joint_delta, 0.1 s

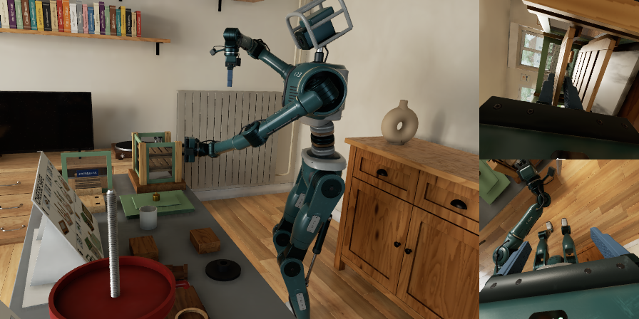R joints 123 36 -95 103 -61 98 -112, 397 -126 460, 0 0 -100, 0 -100 0, 110. L joints 50 -12 -84 36 -48 -65 25, 660 -29 157, 99 16 1, 0 1 -100, 18. Torso joints 479. Base. Camera 377 1625 593, -3 -96 -27, -100 1 6

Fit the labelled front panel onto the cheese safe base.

R500500500500500500501500 L487514500549500472478507 B500500500
